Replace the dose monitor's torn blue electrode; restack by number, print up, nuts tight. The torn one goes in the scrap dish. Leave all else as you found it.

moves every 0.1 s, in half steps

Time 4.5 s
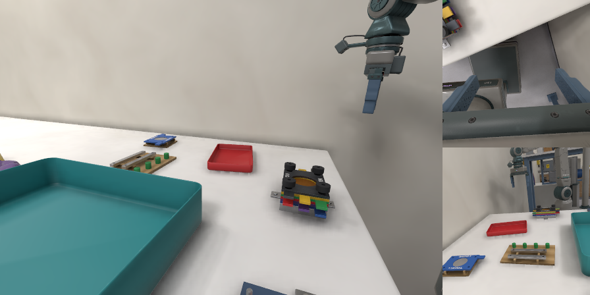C516 R593512384500600501559499581110e620444300

hold
B500500502
B500500508
B499500516
B499500526
B498500534
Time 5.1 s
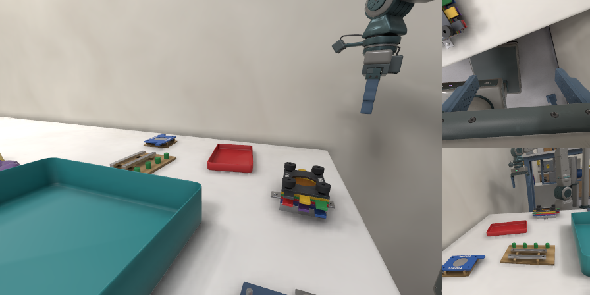C516 R590512382500600501556500583110e619444299

R498500499 B498500542
B498500549
B498500555
B497500562
B497500568
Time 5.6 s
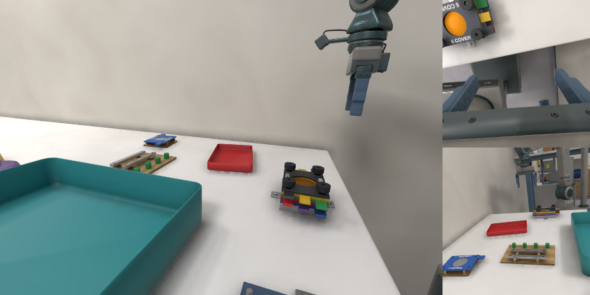C516 R575512373500600501541499591110e619444296

B497500574
R497500500 B497500578
B496500582
B496500586
B496500589
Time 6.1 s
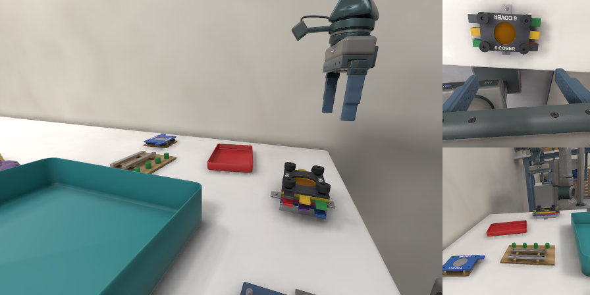C516 R556512353500600501515499599110e618444291

B496500591
B496500592
B496500592
B496500592
B496500590
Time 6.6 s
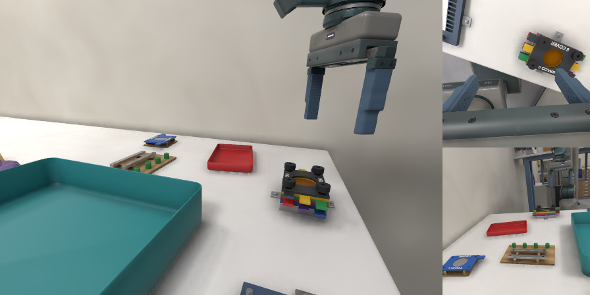C516 R541512325499600500483499599110e620444286

B496500588
B496500585
B496500581
B497500577
B497500572
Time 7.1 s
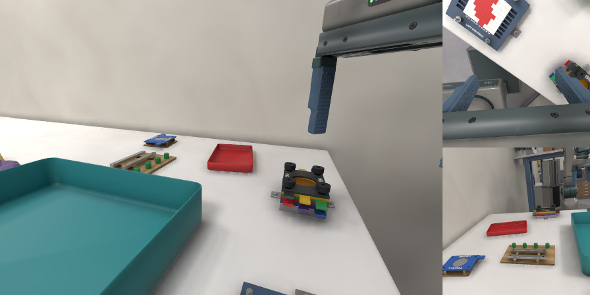C516 R536512297499600500456499590110e622444281

B497500566
R502500501 B497500559
B497500552
B498500545
B498500537
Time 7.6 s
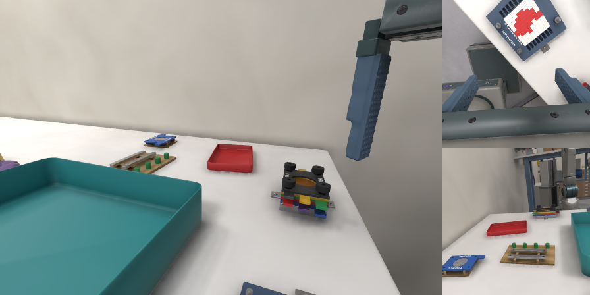C516 R538512277499600500439499579110e625444279

B499500529
R499500502 B499500521
B499500513
R499500502 B498500505
B491500500
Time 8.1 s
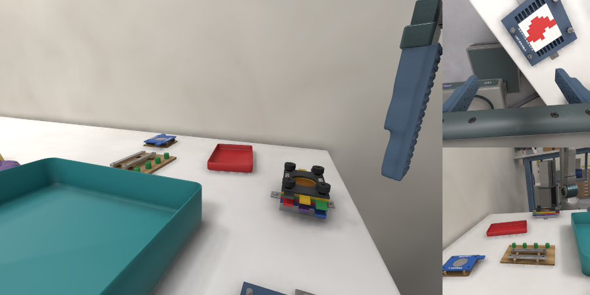C516 R539512270499600500434499575110e626444278

B478500498
B462500499
B449500500
B441500500
B436500500
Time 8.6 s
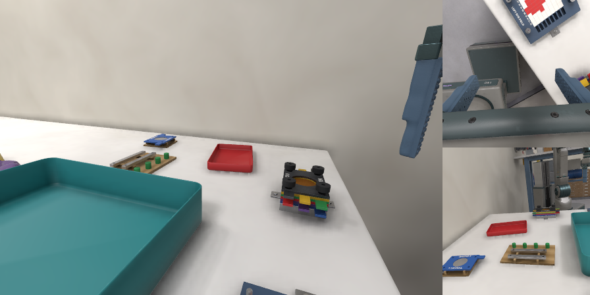C516 R553512283499600500434499575110e640444291

B434500500
B436500500
B442500499
B452500499
B464500499
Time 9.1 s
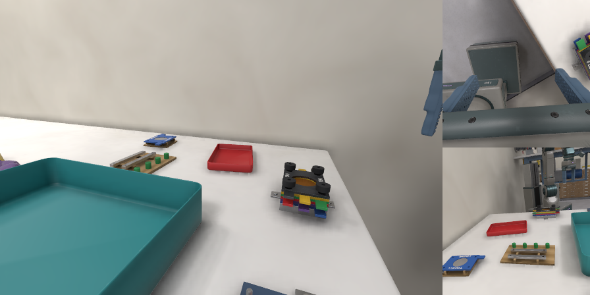C516 R576512304499600500434499575110e663444311

B478500500
B492500498
B499500493
B500500483
B498500471
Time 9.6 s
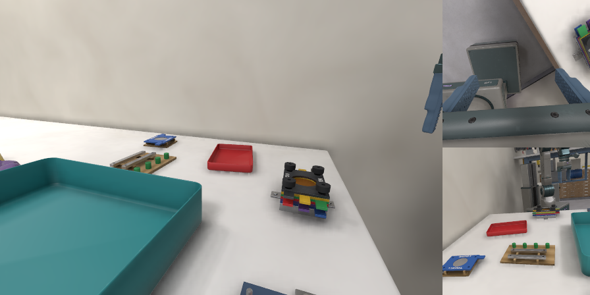C516 R580512309499600500435499576110e667444315

R502498504 B496500460
B495500451
B494500443
B494500436
B494500430
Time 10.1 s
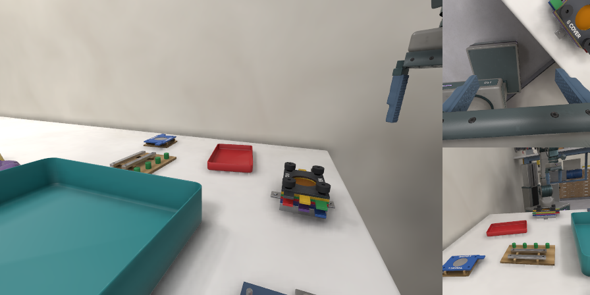C516 R581512328499600500449499586110e668444319

B493500424
B493500419
R500500503 B492500414
B492501412
B491501411
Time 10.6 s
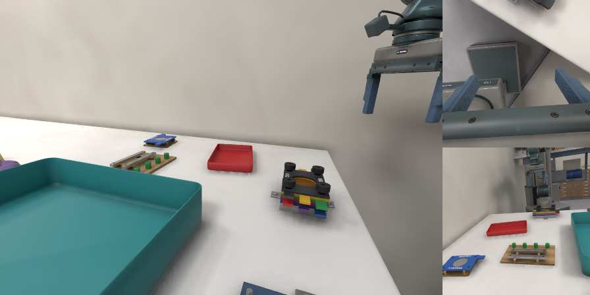C516 R589512359499600500475499597110e670444325

B492501411
B492501413
B493501415
B493501420
B493500425
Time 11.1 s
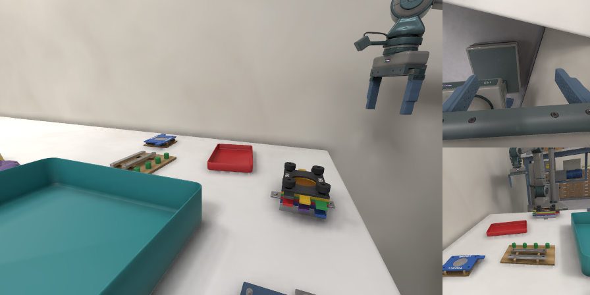C516 R606512387499600501505500600110e674444331

R498500499 B493500431
B494500438
B495500446
B496500456
B497500466
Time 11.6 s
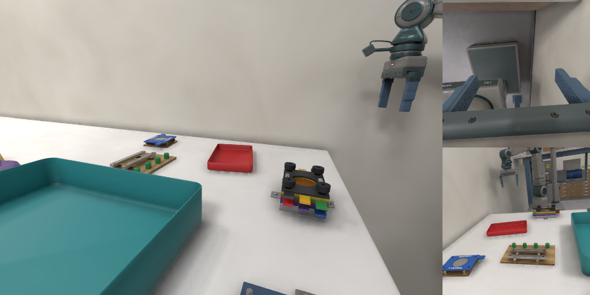C516 R623512403500600501525500597110e678444334

R498500499 B498500475
B499500485
R498500499 B501500494
B510500500
B523500502
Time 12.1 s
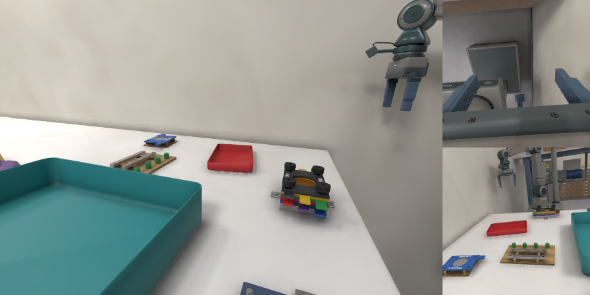C516 R627512406499600501530499595110e678444335

B538500502
B550500502
B560500502
B565500503
B567500503
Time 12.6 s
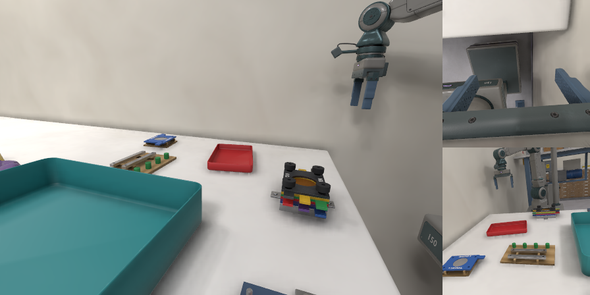C516 R602512413500600501530499595110e654444342

B566500503
B561500502
B553500502
B541500501
B528500501
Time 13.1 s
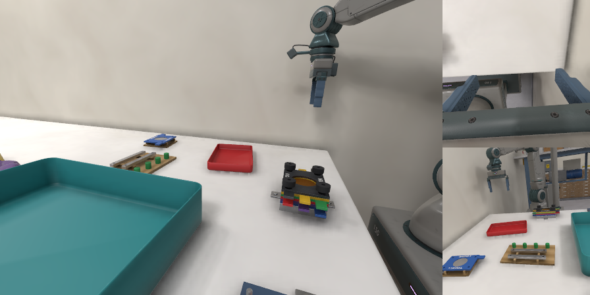C516 R573512421500600501529499596110e626444351

B514500500
hold
hold
R501500498
hold
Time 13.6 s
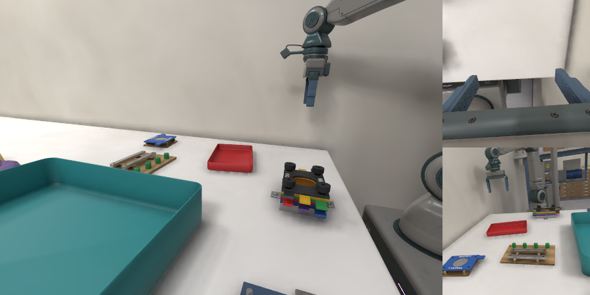C516 R570512422500600501529499596110e623444352

hold
R497500492500518500460
R490500481500542500460
R482500463500572500460
R472500447500594500461
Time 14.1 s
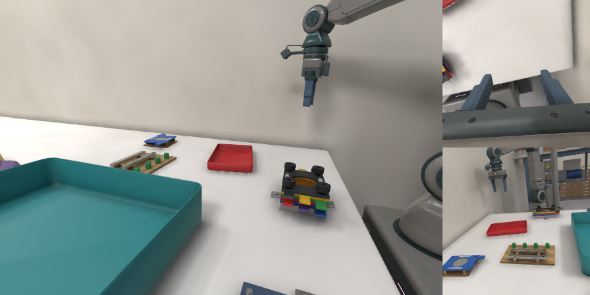C516 R569512418500600501553500585068e624444350

R461500426500608500500
R453500411500614500500
R449500403498614499500
R449502400498614499500
R449512400500614500500
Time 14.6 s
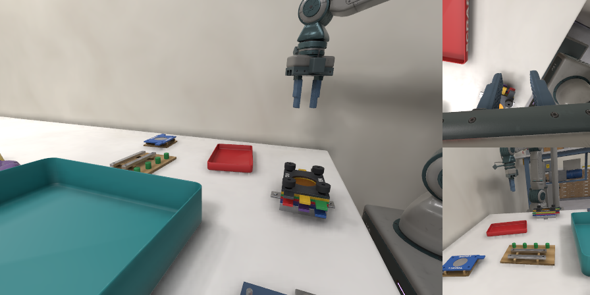C516 R558513397500600500600500506038e627444343

R449526400500616500500
R449550400500616500500
R451572407500614500500
R457582418500614500500
R466578436502610501500
